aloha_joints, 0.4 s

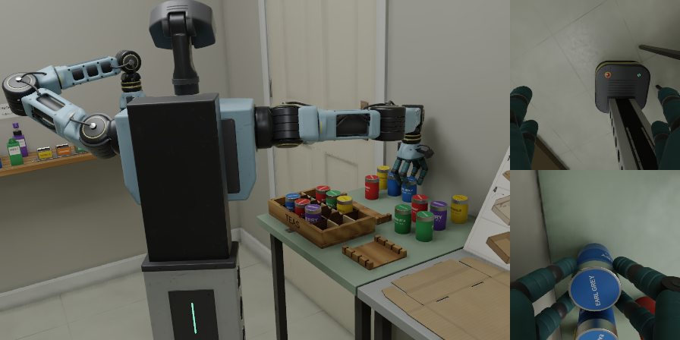R joints 66 80 -74 60 -89 82 39, 412 -634 67, -1 1 -100, -50 87 1, 32, tips 19 -24 131, 19 24 131, -19 24 131, -19 -24 131. L joints 139 64 -111 125 -59 98 -30, 346 221 293, 0 0 -100, 0 -100 0, 112, tips 19 66 131, 19 -66 131, -19 -66 131, -19 66 131. Torso joints 667. Base. Camera -1152 -230 649, 95 6 -31, 4 -100 -7
[2.434, 1.108, -1.937, 2.190, -1.031, 1.702, -0.523, 1.00, 0.019, 0.066, 0.131, 0.019, -0.066, 0.131, -0.019, -0.066, 0.131, -0.019, 0.066, 0.131, 1.160, 1.399, -1.297, 1.046, -1.560, 1.428, 0.685, 0.29, 0.019, -0.024, 0.131, 0.019, 0.024, 0.131, -0.019, 0.024, 0.131, -0.019, -0.024, 0.131, 0.667, 0.000, 0.000, 0.000]

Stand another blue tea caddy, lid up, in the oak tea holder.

[2.434, 1.109, -1.937, 2.190, -1.031, 1.702, -0.524, 1.00, 0.019, 0.066, 0.131, 0.019, -0.066, 0.131, -0.019, -0.066, 0.131, -0.019, 0.066, 0.131, 1.172, 1.410, -1.291, 1.068, -1.566, 1.446, 0.697, 0.09, 0.019, -0.004, 0.123, 0.019, -0.008, 0.117, -0.019, -0.007, 0.117, -0.019, 0.008, 0.117, 0.667, 0.000, 0.000, 0.000]
